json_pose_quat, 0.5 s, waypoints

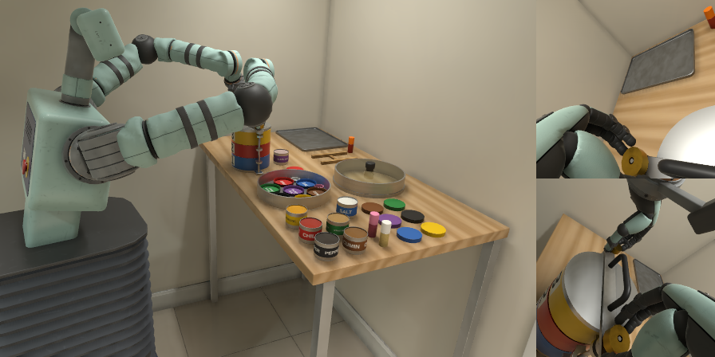R 614 14 170, 1 2 -100, 67 74 2, 31, tips 13 18 105, 20 61 105, 6 61 105. L 642 169 171, -1 0 -100, -79 -61 0, 32, tips 13 -17 104, 20 -62 105, 6 -61 105. Base. Camera -41 -1049 503, 50 77 -38, 84 -54 3
{"right": {"position": [0.614, 0.014, 0.170], "rotation": [0.001, 0.362, 0.932, 0.009], "gripper": 0.031, "thumb": [0.013, 0.018, 0.105], "index": [0.020, 0.061, 0.105], "middle": [0.006, 0.061, 0.105]}, "left": {"position": [0.642, 0.169, 0.171], "rotation": [0.001, 0.898, -0.441, -0.002], "gripper": 0.032, "thumb": [0.013, -0.017, 0.104], "index": [0.020, -0.062, 0.105], "middle": [0.006, -0.061, 0.105]}, "base": [0.000, 0.000, 0.000]}

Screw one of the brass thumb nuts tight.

{"right": {"position": [0.613, 0.014, 0.170], "rotation": [0.001, 0.363, 0.932, 0.008], "gripper": 0.006, "thumb": [0.014, 0.038, 0.100], "index": [0.019, 0.051, 0.103], "middle": [0.005, 0.051, 0.102]}, "left": {"rotation": [0.001, 0.896, -0.445, -0.005], "gripper": 0.006, "thumb": [0.015, -0.046, 0.094], "index": [0.019, -0.046, 0.101], "middle": [0.005, -0.045, 0.100]}}
